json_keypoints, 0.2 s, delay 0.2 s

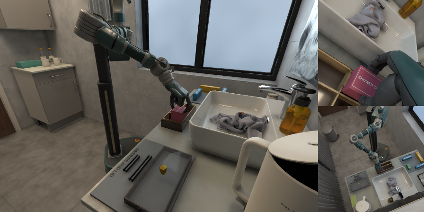R 264 -569 103, 0 0 -100, 71 -70 1, 51, tips 15 13 124, 24 79 126, 7 79 125, -9 38 59, -21 39 53. Base. Camera -28 -1190 426, 26 87 -42, 96 -28 0
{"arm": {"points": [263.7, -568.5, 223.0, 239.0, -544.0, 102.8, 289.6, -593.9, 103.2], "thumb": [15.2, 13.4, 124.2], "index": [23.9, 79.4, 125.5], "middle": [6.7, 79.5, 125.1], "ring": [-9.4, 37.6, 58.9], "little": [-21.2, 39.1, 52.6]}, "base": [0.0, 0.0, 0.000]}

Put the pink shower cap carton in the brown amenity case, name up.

{"arm": {"points": [263.3, -569.0, 217.4, 243.9, -549.7, 97.3, 283.9, -589.2, 97.6], "thumb": [15.5, 23.3, 123.3], "index": [23.5, 74.3, 125.2], "middle": [6.5, 74.7, 124.2], "ring": [-9.5, 37.6, 58.9], "little": [-20.9, 39.2, 52.4]}, "base": [0.0, -0.2, 0.000]}
